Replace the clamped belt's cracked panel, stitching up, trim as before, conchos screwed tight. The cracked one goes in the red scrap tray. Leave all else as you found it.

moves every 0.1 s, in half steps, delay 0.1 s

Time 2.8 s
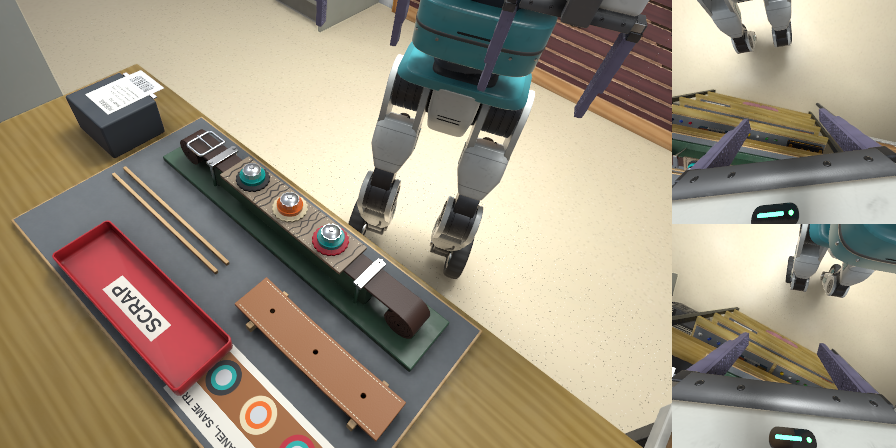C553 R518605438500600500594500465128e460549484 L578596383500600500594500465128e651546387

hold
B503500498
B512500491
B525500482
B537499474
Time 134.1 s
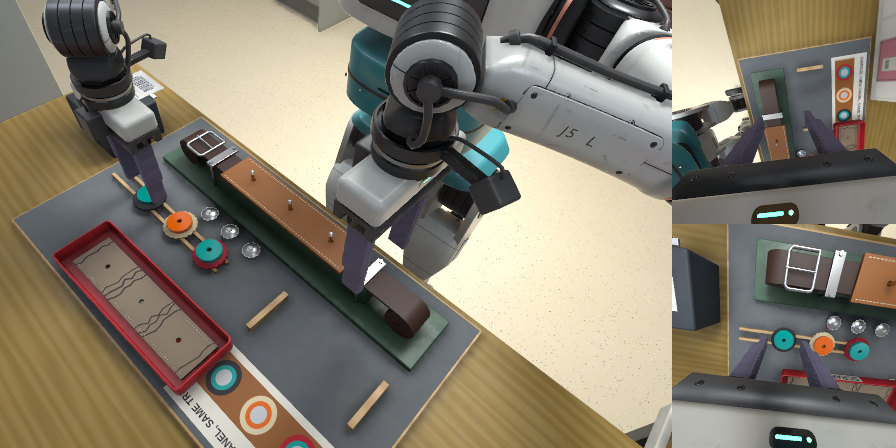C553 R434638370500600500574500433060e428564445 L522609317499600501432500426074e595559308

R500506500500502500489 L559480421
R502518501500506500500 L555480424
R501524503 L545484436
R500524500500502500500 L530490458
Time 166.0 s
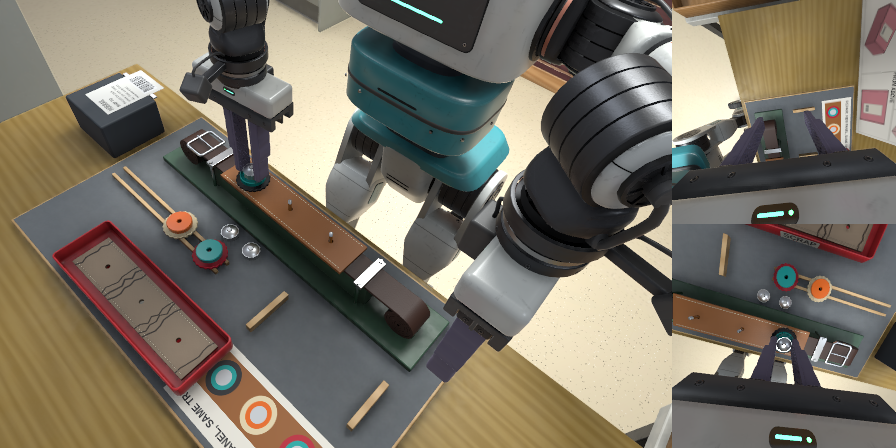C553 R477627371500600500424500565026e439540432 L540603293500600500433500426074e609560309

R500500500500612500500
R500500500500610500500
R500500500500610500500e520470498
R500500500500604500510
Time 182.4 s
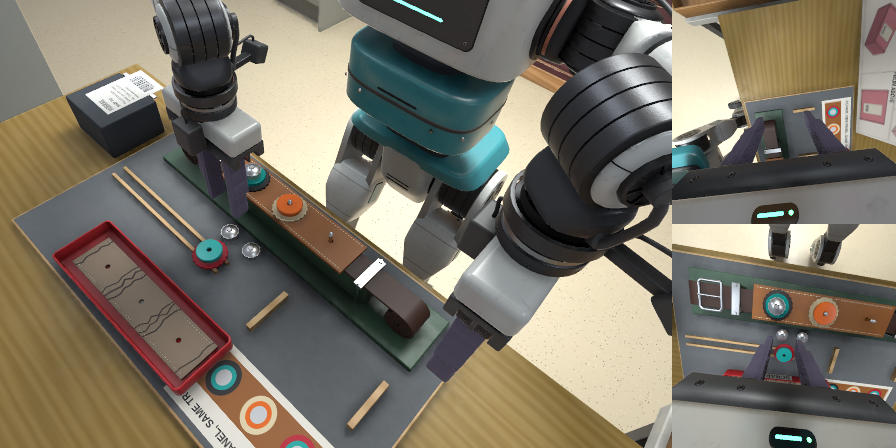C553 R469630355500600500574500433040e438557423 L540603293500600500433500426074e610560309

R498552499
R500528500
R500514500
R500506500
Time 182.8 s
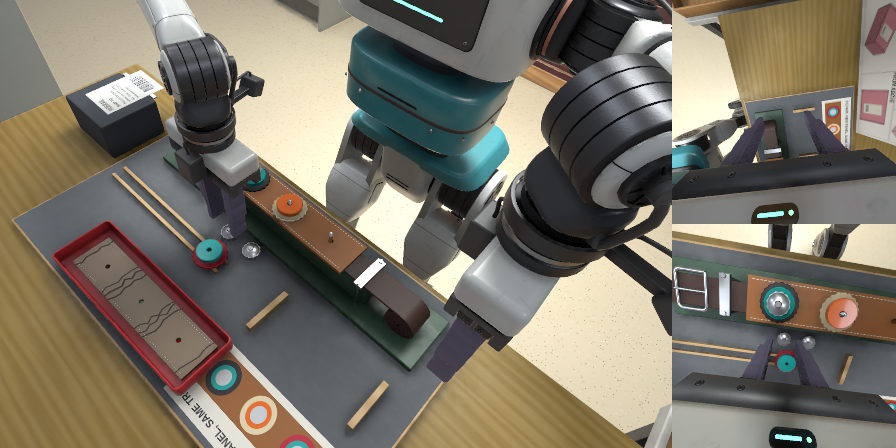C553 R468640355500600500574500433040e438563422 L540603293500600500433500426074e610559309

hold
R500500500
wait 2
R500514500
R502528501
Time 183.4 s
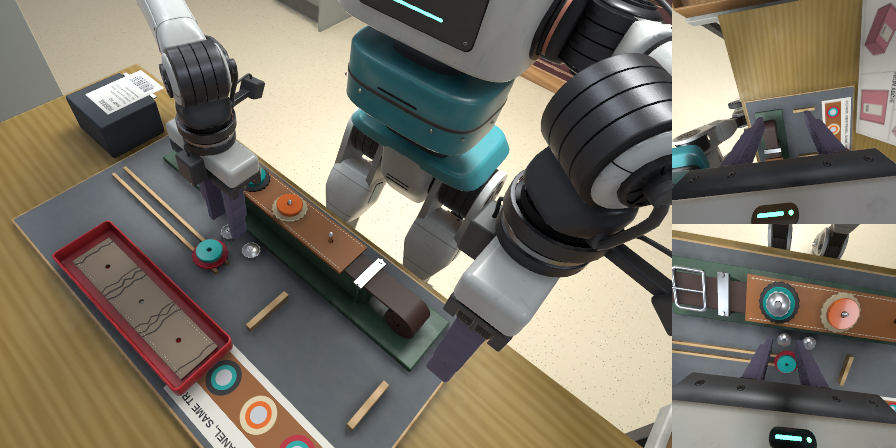C553 R468640355500600500574500433040e437563422 L540603293500600500433500426074e609559309

R502532501
R500528500
R500516500
hold
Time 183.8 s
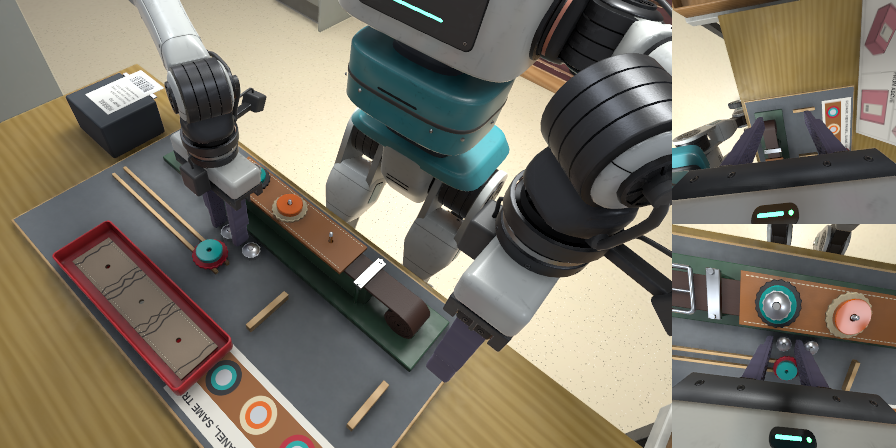C553 R468646355500600500574500433040e437566422 L540603293500600500433500426074e609559309

hold
R500500500500500500479
hold
hold
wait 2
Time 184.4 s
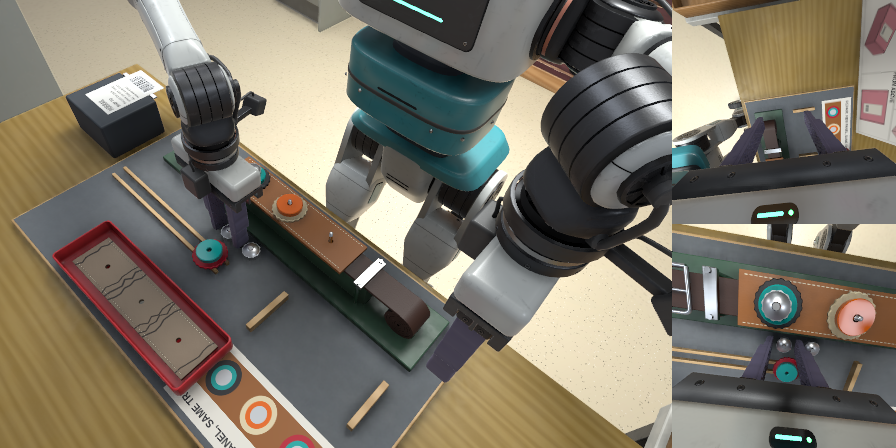C553 R469647355500600500574500433030e437567422 L540603293500600500433500426074e609559309

hold
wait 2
R500486500
R500470500500498500500
R500456500500492500500e502474501
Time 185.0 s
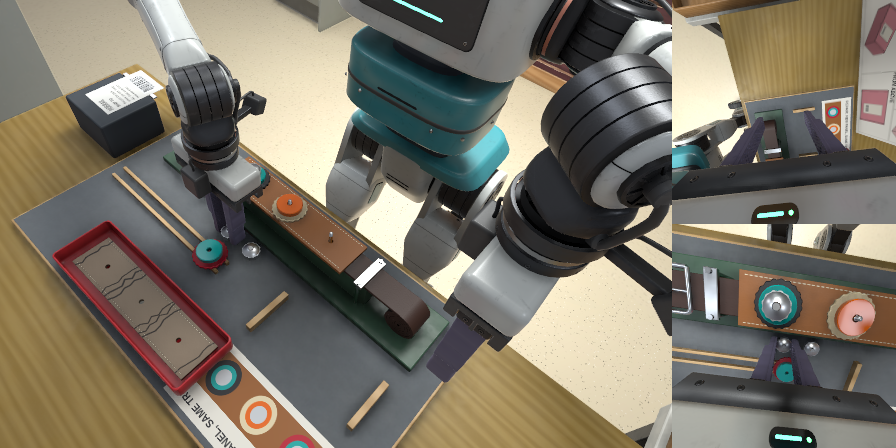C553 R469646355500600500574500433025e437566422 L540603293500600500433500426074e610559309

R500448500500484500500e502466504
R500442500500474500500e502470504
R500440500500466500500
R504444500500464500500
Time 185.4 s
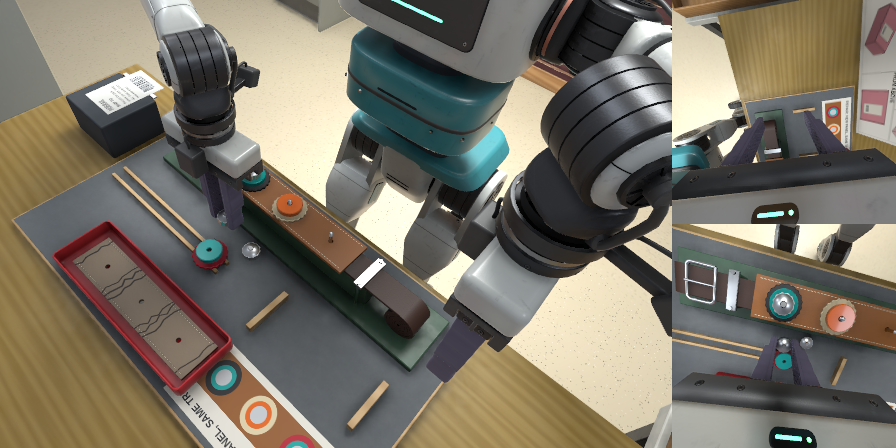C553 R469634355500600500584500445025e438559423 L540603293500600500433500426074e609560309

R509448501500464500500
R520458502502464501500
R529466501502464501500
R540478503500464500500
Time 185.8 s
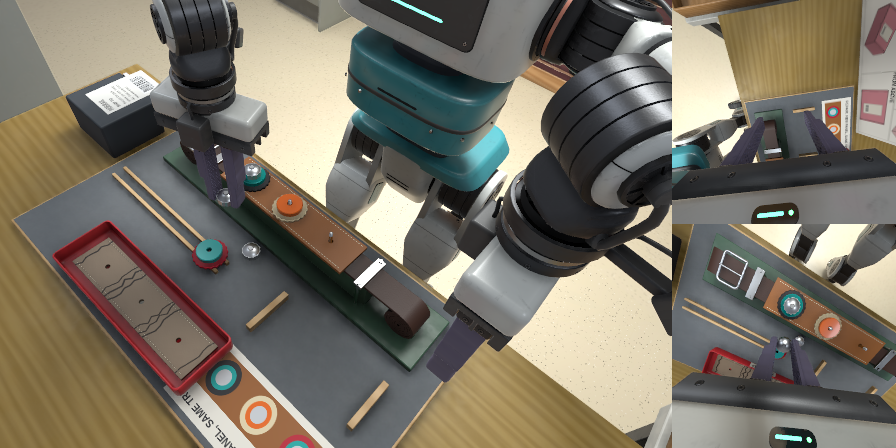C553 R471624355500600500594500467025e439556423 L540603293500600500433500426074e609560309

R547488503501464498500
R556494504501462498500
R561498504500464500500
R558502505500466500500
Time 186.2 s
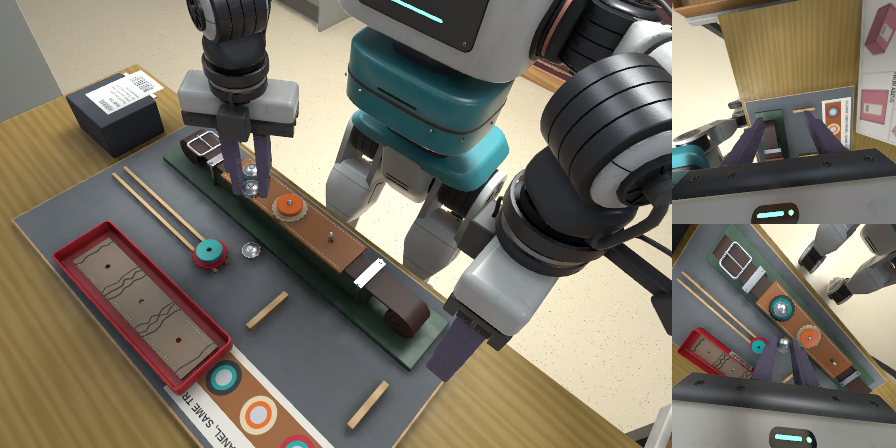C553 R481621355500600500600500494025e441554419 L540603293500600500433500426074e609560309

R552504503500468500500
R536510503499478497500
R518516501499490497500
R506514501
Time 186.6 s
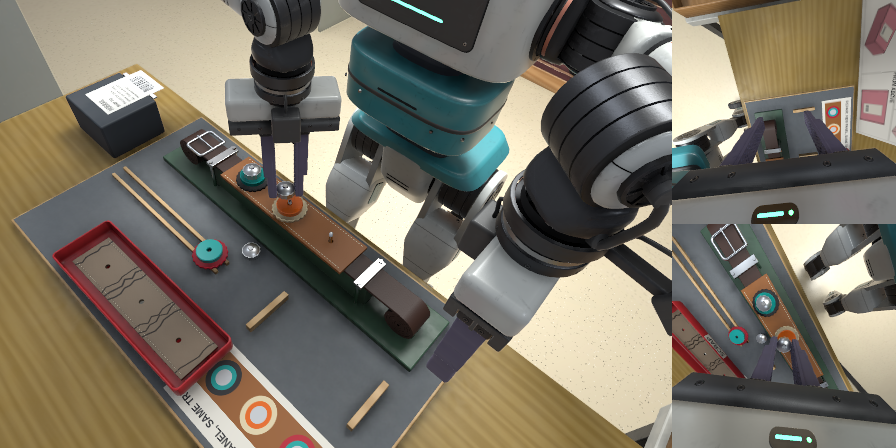C553 R492622356500600500599500517025e445555415 L540603293500600500433500426074e609560309

R503508499500498500500
hold
hold
hold
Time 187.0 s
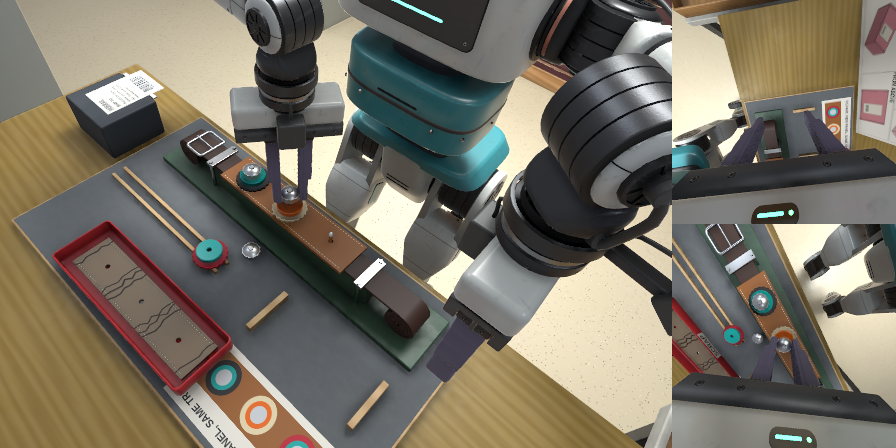C553 R493624356501600500598499519025e445556414 L540603293500600500433500426074e609560309

R500506500
R499512502
R499516502e500500500
R500514500500508500500
R503508499500544500500
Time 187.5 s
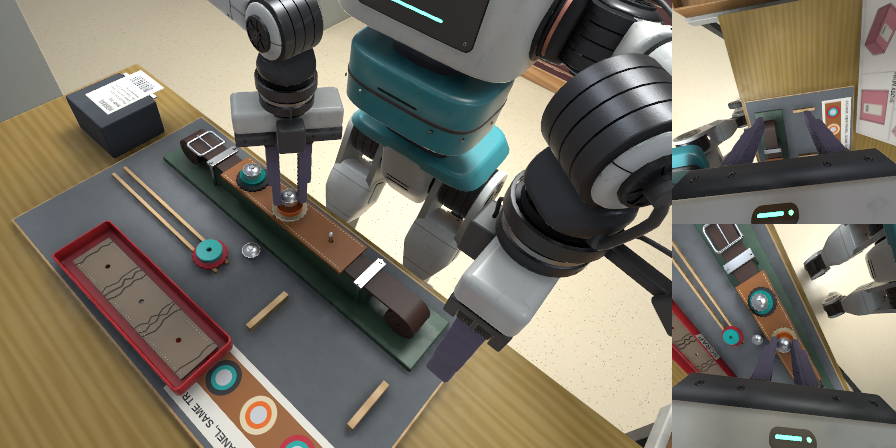C553 R492626356501600500598499518025e444557414 L540603293500600500433500426074e609560309

R500504500500584500500
R500502500500604500500
R500502500500608500500
R500502500500610500500e503482502
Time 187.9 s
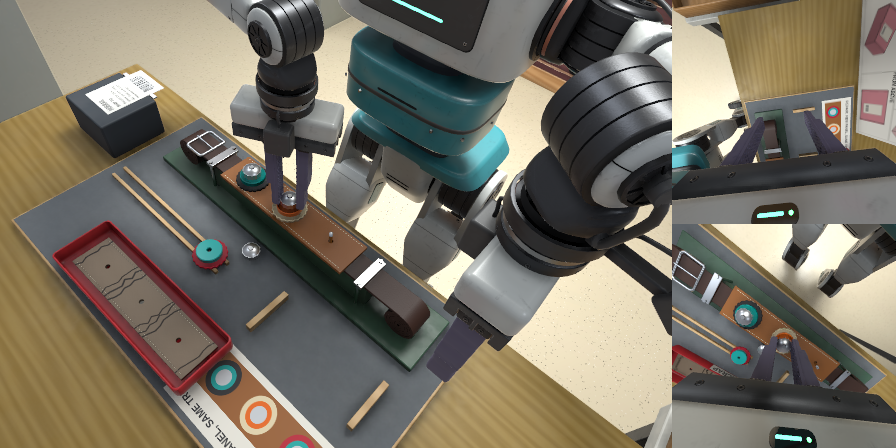C553 R493627356500600500590500457025e445555414 L540603293500600500433500426074e609560309

R500502500500610500500
R500502500500608500500
R500502500500608500500
R500502500500608500500
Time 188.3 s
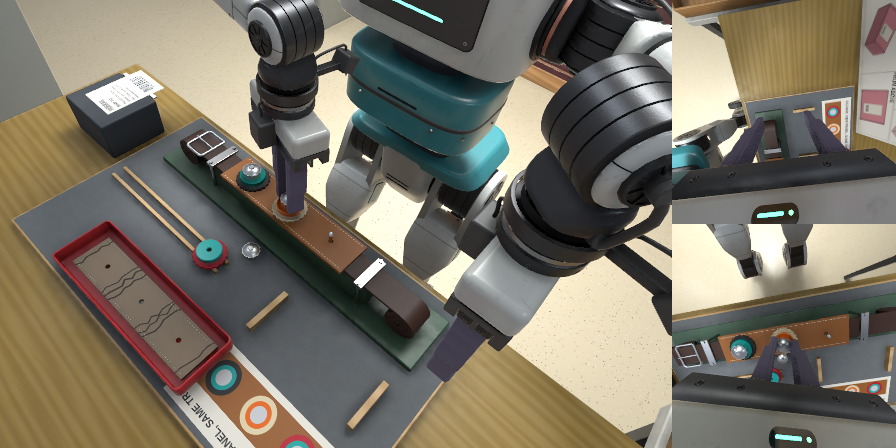C553 R493627356500600500540500408025e445552415 L540603293500600500433500426074e609560309

R500502500500608500500e506480501
R500502500500608500500
R500502500500608500500
R500502500500608500500
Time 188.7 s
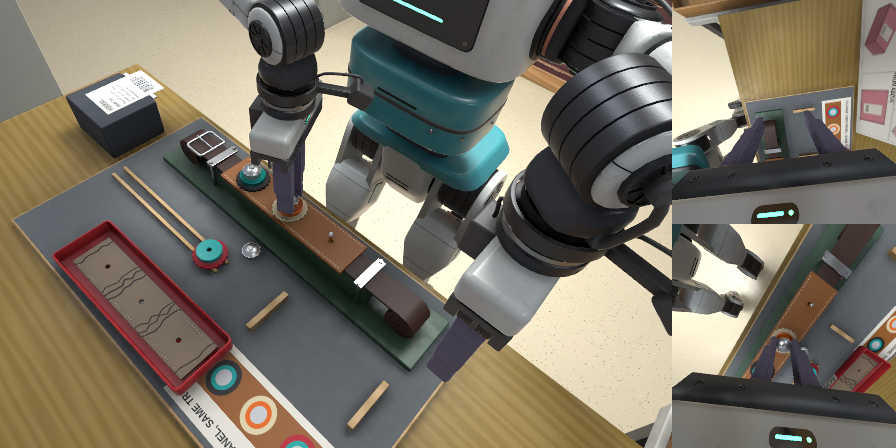C553 R493627356500600500461500408025e447548415 L540603293500600500433500426074e609560309

R500502500500608500500e513476498
R500502500500608500500
R500502500500608500500
R500502500500610500500
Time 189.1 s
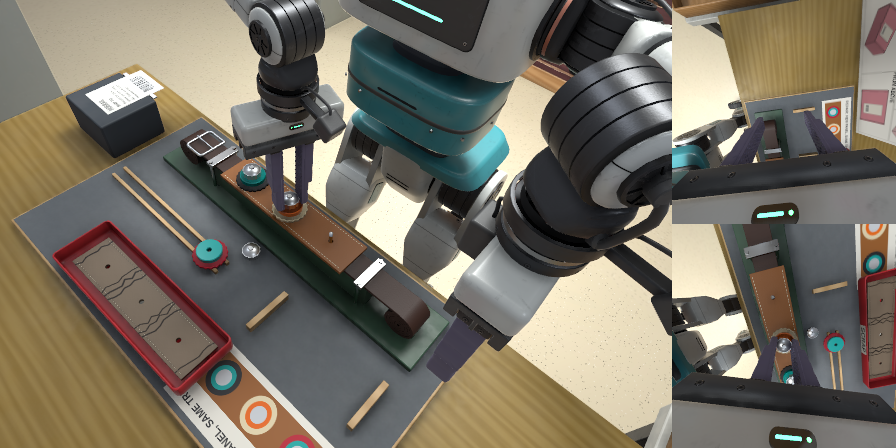C553 R493627356500600500406500465025e449543415 L540603293500600500433500426074e609560309

R500502500502610501500
R500502500502608501500e517472499
R500502500500608500500
R500502500500608500500
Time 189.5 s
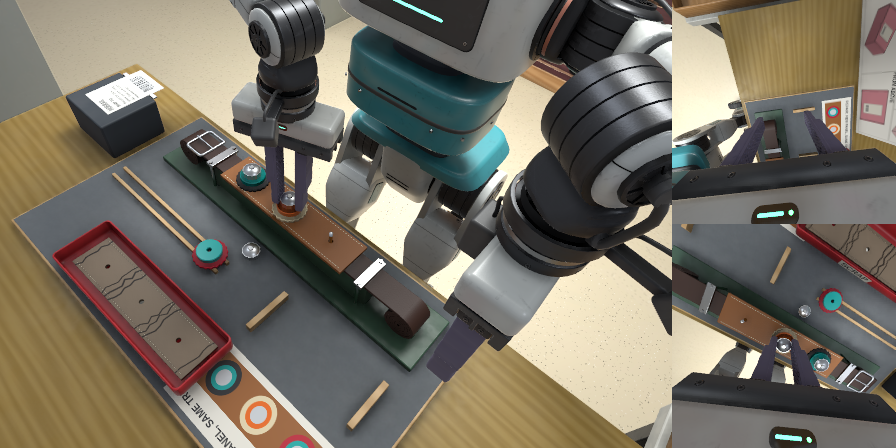C553 R493627356500600500410500544025e451539415 L540603293500600500433500426074e609559309

R500502500500608500500
R500502500500608500500
R500502500500608500500
R500502500502608501500e528468500
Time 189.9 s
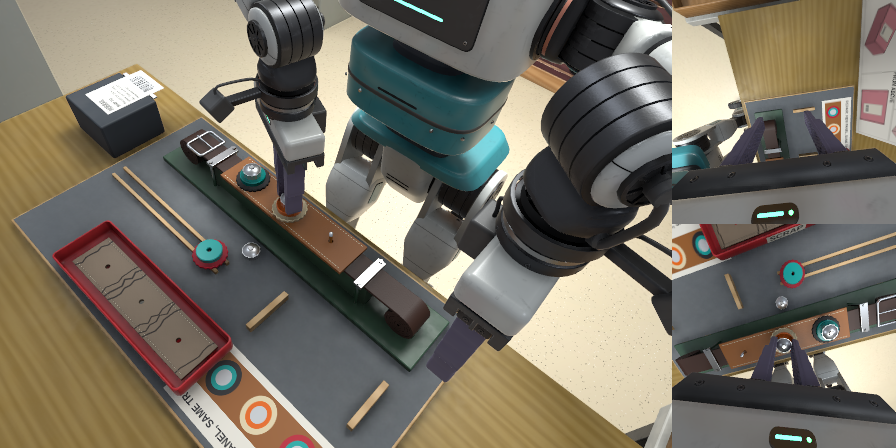C553 R492627356500600500471500596025e455533415 L540603293500600500433500426074e609559309

R500502500502600501500
R500502500502562501500
R500502500502522501500
hold
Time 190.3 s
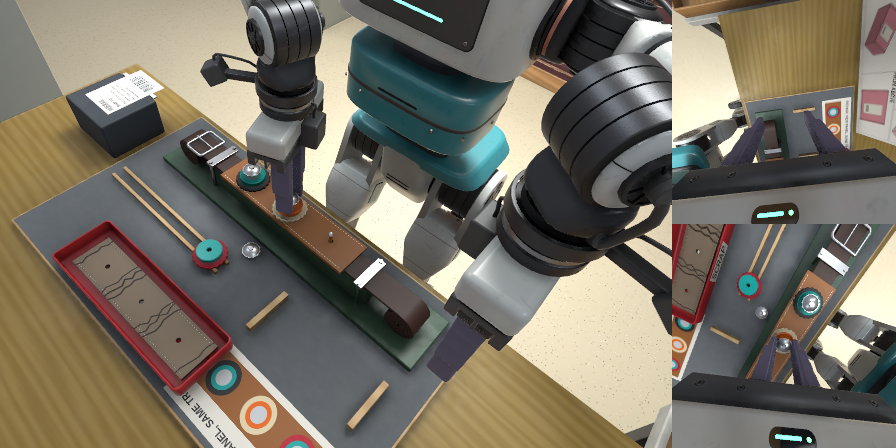C553 R493627356501600500537500593025e460528416 L540603293500600500433500426074e609560309

hold
R500502500502500501510
hold
hold
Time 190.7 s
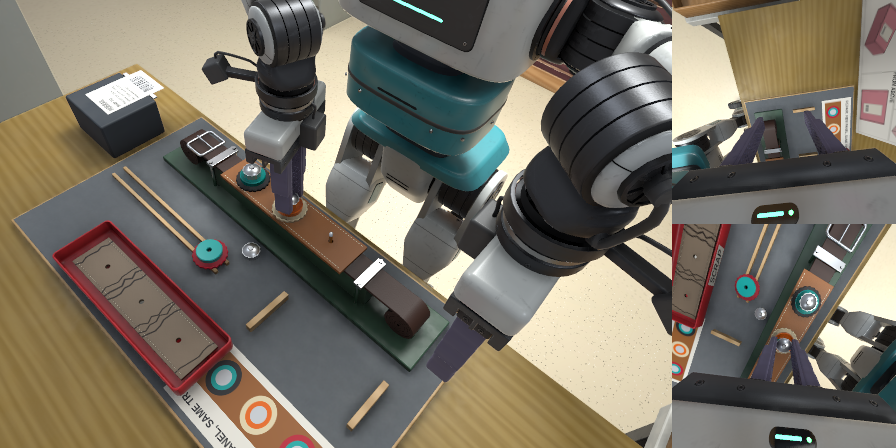C553 R493627356500600500539500592033e460527416 L540603293500600500433500426074e609560309

hold
R500500500500492500500
R500498500500452500500
R500498500500412500500
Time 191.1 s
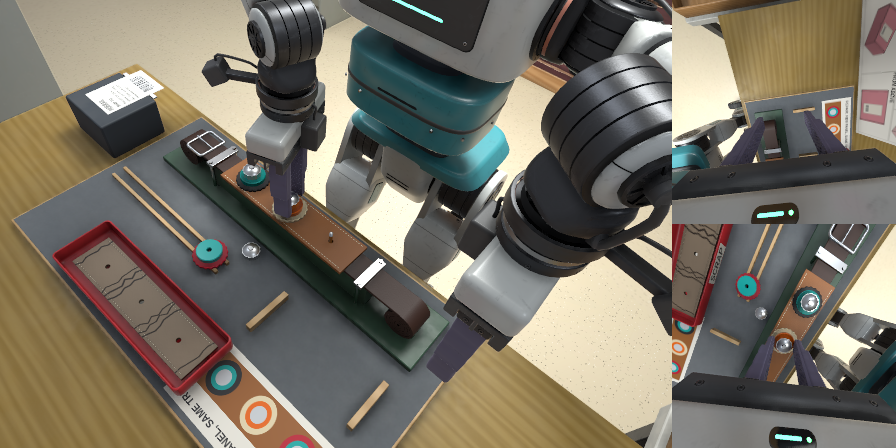C553 R493627356500600501532499595035e460528415 L540603293500600500433500426074e609560309

R500500500500394500500
R500500500500390500500
R500500500500390500500
R500500500500390500500
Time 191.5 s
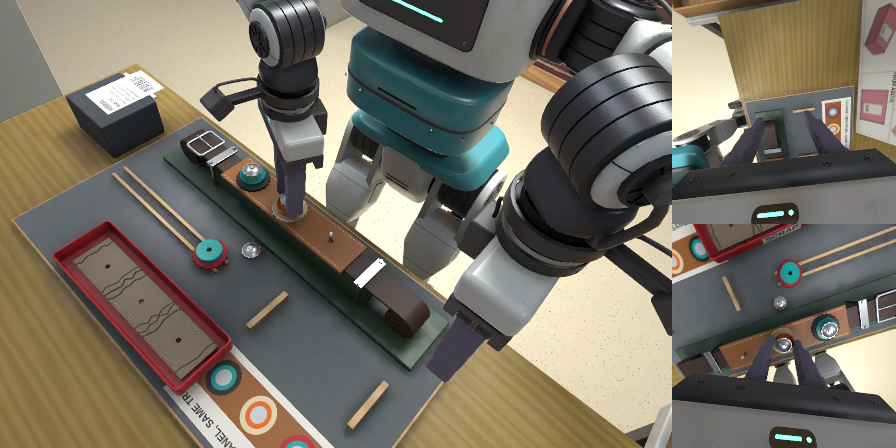C553 R493627356500600501455499589035e455534415 L540603293500600500433500426074e609560309

R500500500500390500500
R500500500500390500500
R500500500500390500500e488520500
R500500500501390498500
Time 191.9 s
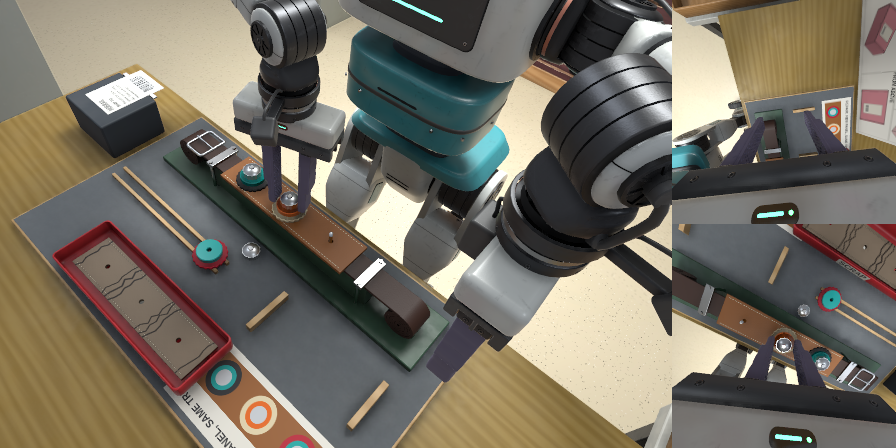C553 R492627356499600500404499528035e451540415 L540603293500600500433500426074e609560309

R501500498501390498500
R500500500500390500500
R500500500500390500500
R500500500500390500500e493516500
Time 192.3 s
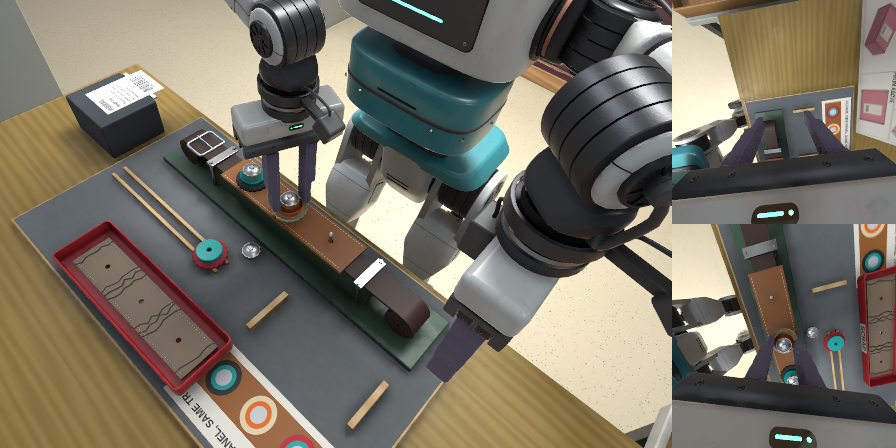C553 R493627356499600500415499448035e448545415 L540603293500600500433500426074e609560309

R500500500500390500500
R500500500500390500500
R501500498500390500500
R500500500500390500500
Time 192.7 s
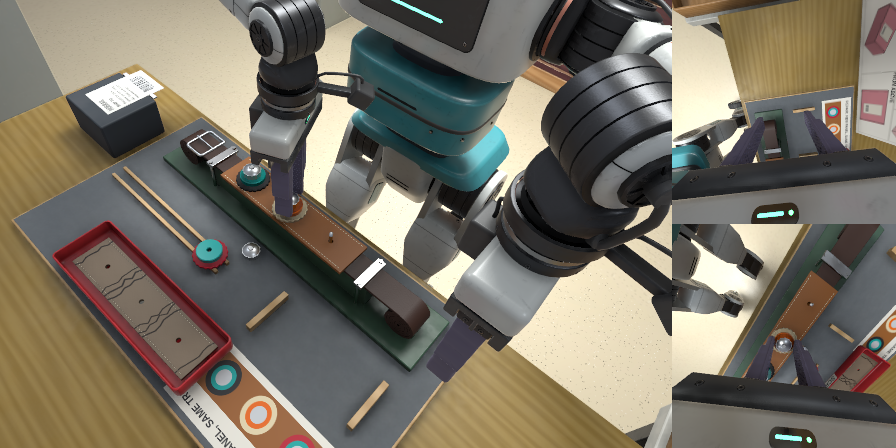C553 R493627356500600499481499402035e446549415 L540603293500600500433500426074e609560309

R500498500500390500500e496512500
R500500500500390500500
R500500500500390500500
R500500500500390500500
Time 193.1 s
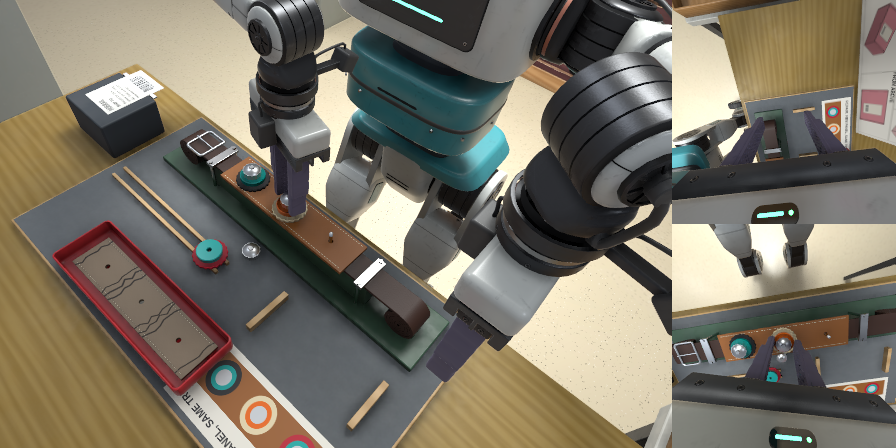C553 R493627356501600499559499419035e445553415 L540603293500600500433500426074e609560309

R500500500502390501500
R500500500502398501500e499510497
R500500500500436500500
R500500500500476500500
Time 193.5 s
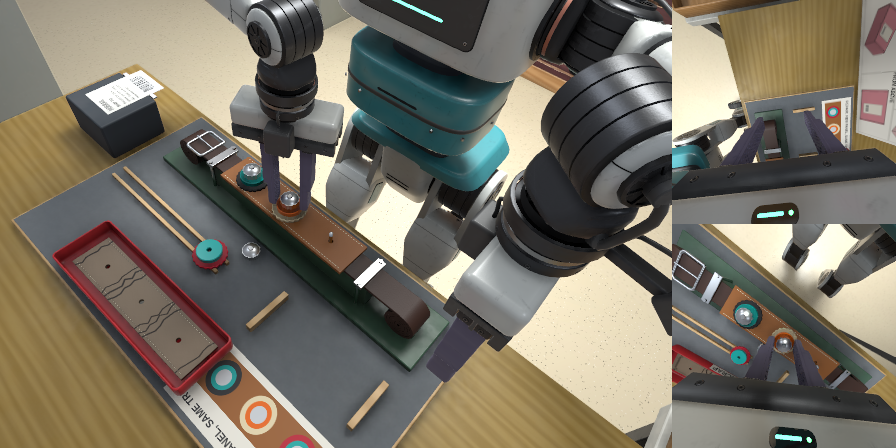C553 R493627356501600500598499483035e445556414 L540603293500600500433500426074e609560309

hold
R500500500500500500484
R500500500
hold
hold
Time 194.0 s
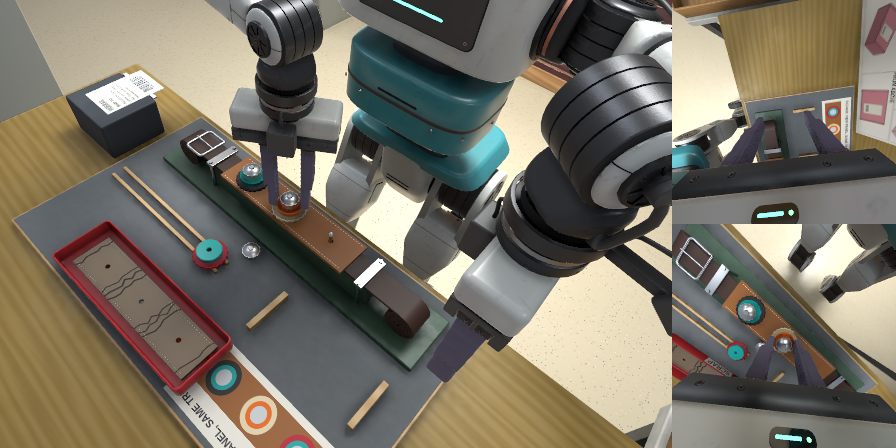C553 R493627356501600500599499487035e444556414 L540603293500600500433500426074e609560309

hold
hold
R500500500500508500500
R500500500500546500500
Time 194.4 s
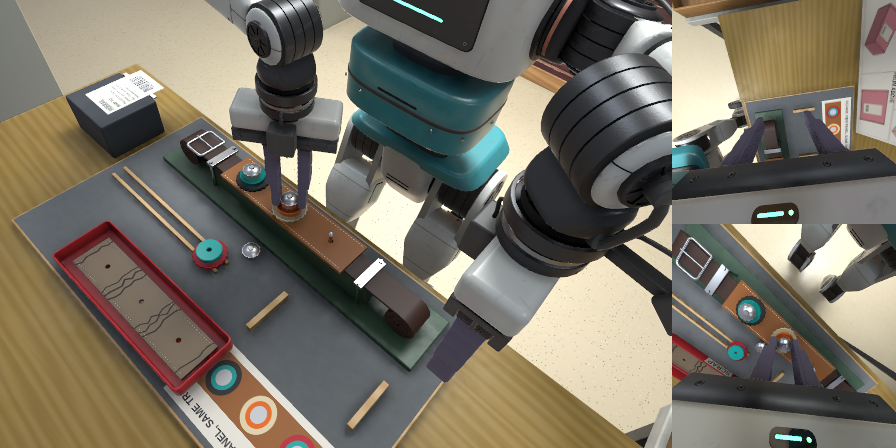C553 R493627356501600500599499487027e444556414 L540603293500600500433500426074e609560309

R500500500500588500500
R500500500500606500500e503480502
R500500500500610500500
R500500500500610500500
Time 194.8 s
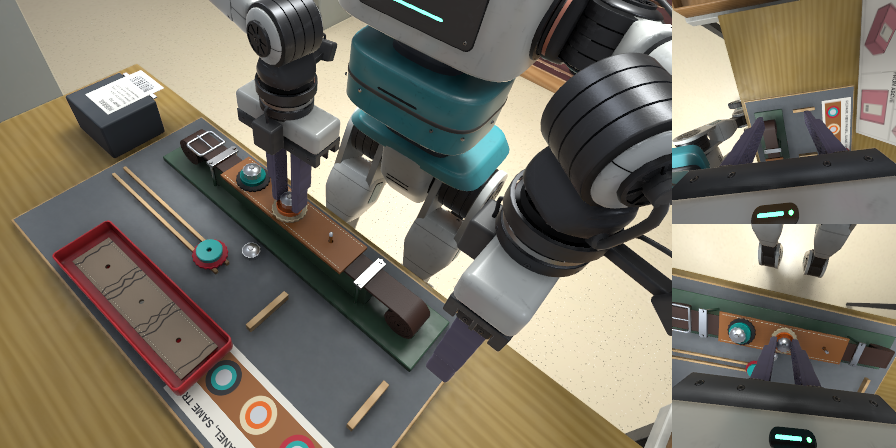C553 R493627356501600500572499430027e445554414 L540603293500600500433500426074e609559309

R500500500500610500500
R500500500500610500500
R500500500500610500500e509476501
R500500500500612500500
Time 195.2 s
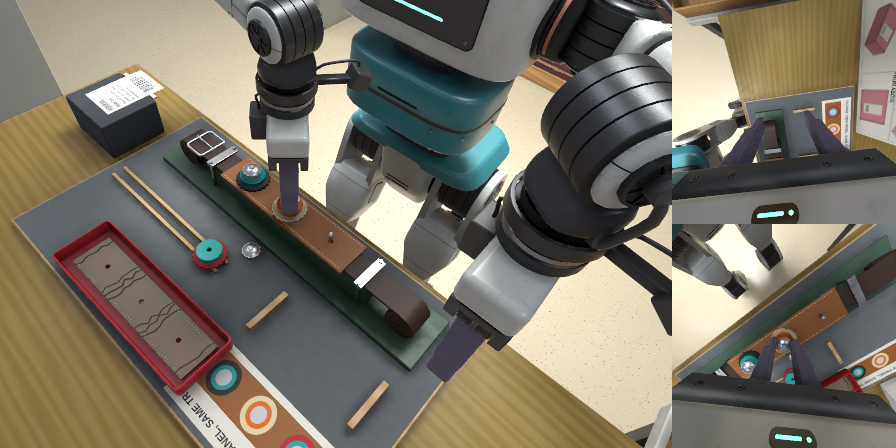C553 R493627356500600499497499400027e445551415 L540603293500600500433500426074e610559309

R500500500500612500500
R500500500500610500500
R500500500500610500500
R500500500500610500500
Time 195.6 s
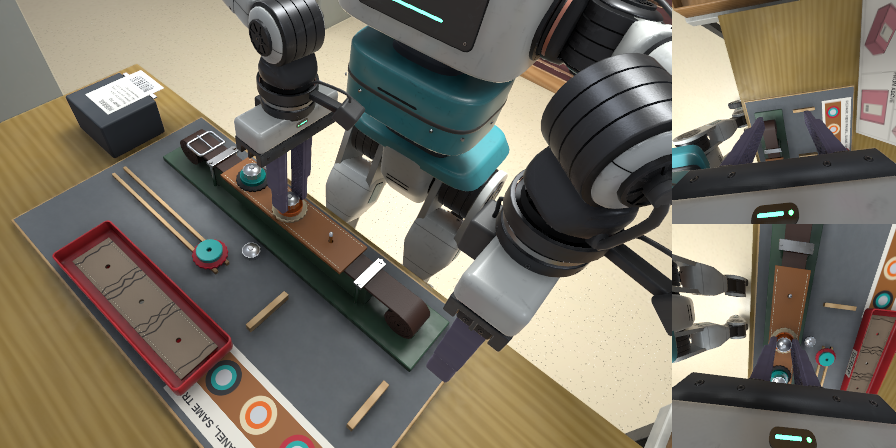C553 R493627356500600499424499435027e447546415 L540603293500600500433500426074e609560309

R500500500500610500500e514474499
R500500500500610500500
R500500500500610500500
R500500500500610500500
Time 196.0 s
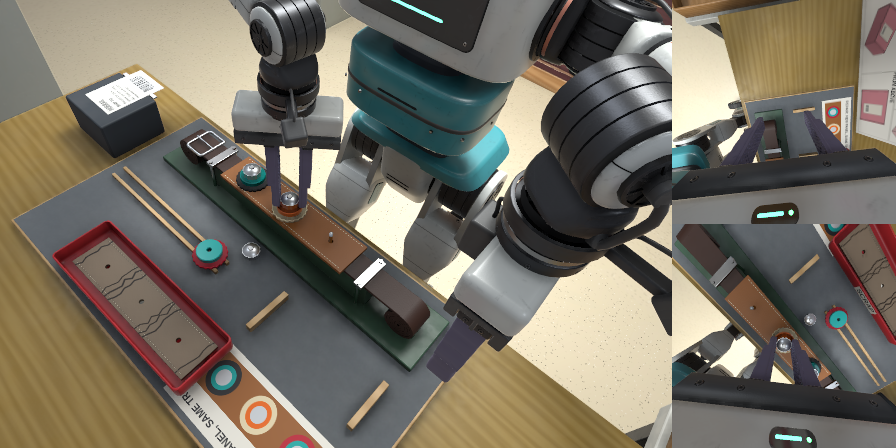C553 R493627356500600500402500522027e450540415 L540603293500600500433500426074e609560309

R500500500500610500500
R500500500500610500500
R500500500500612500500e521468501
R500500500500612500500
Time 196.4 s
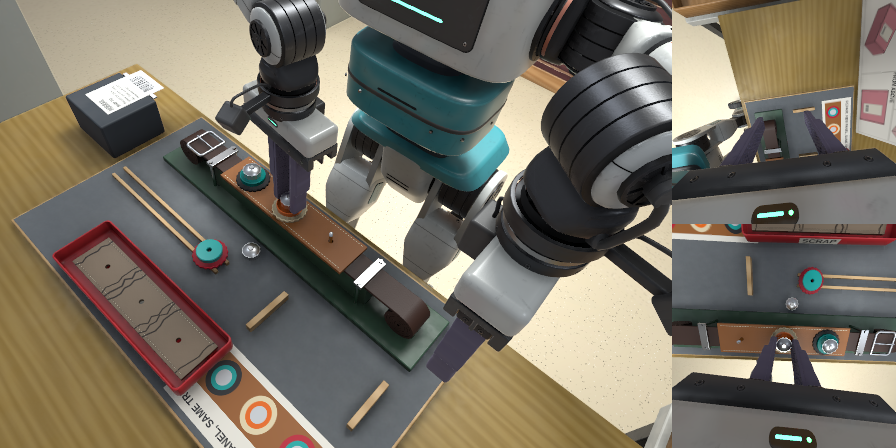C553 R493627356500600500442500581027e452537415 L540603293500600500433500426074e609560309

R500500500500610500500
R500500500500610500500
R500500500500602500510
R500500500500564500508
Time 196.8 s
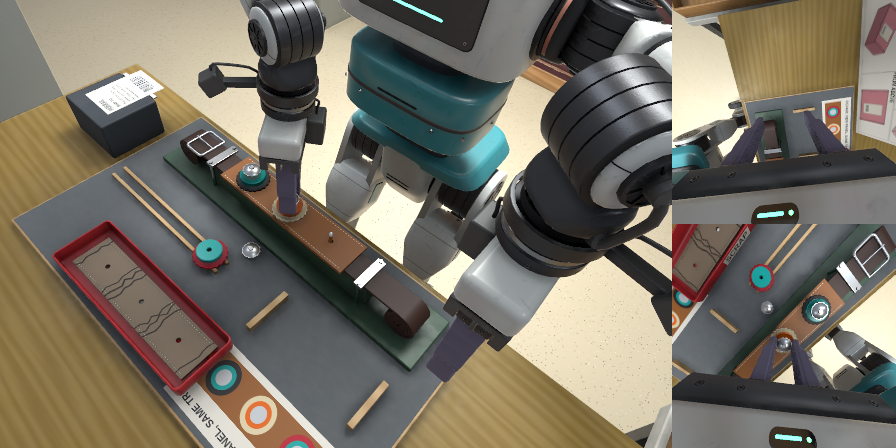C553 R493627356500600500520500598027e457530415 L540603293500600500433500426074e609560309

hold
hold
R500500500500500500500
hold
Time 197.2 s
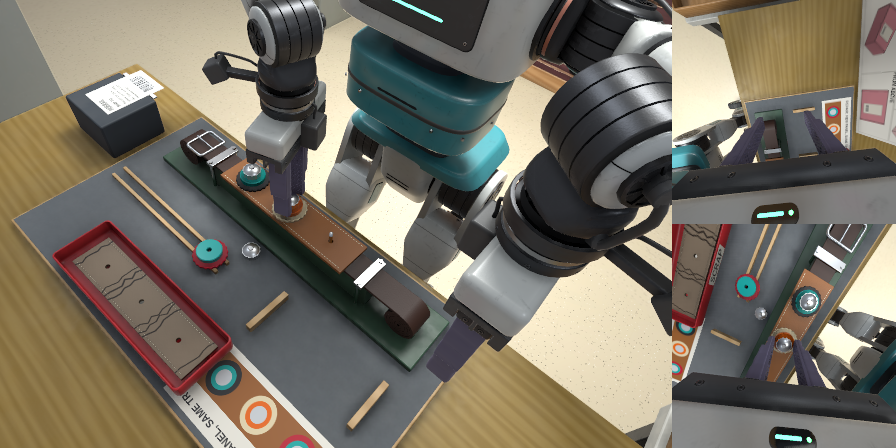C553 R493627356500600500538500592035e459528416 L540603293500600500433500426074e609560309

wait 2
R500500500500454500500
R500500500500408500500
R498500499500390500500
R498500499500390500500
